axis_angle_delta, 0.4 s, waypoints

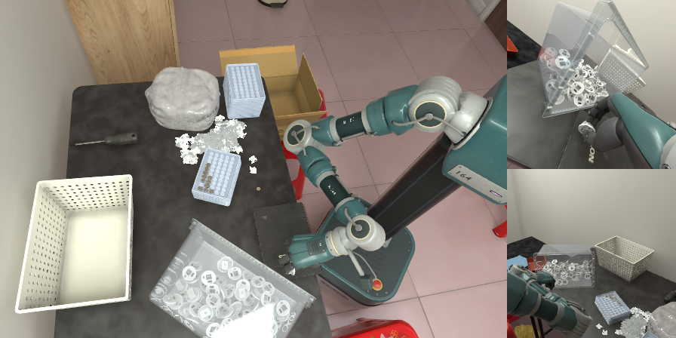R 441 -229 49, 15 -15 -98, 68 -70 21, 12, tips 16 35 124, 23 62 125, 6 61 125, -10 43 56, -22 42 51. Camera 731 -259 949, -45 -21 -87, -56 82 10

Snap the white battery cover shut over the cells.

position: 0.2 -0.1 -0.4; rotation: 0.77 0.64 0.00 3.9; gripper: 0.0; thumb: 0.0 0.9 -0.3; index: -0.1 -0.4 -0.1; middle: 0.0 -0.5 -0.2; ring: 0.0 0.0 0.0; little: 0.1 -0.1 0.1
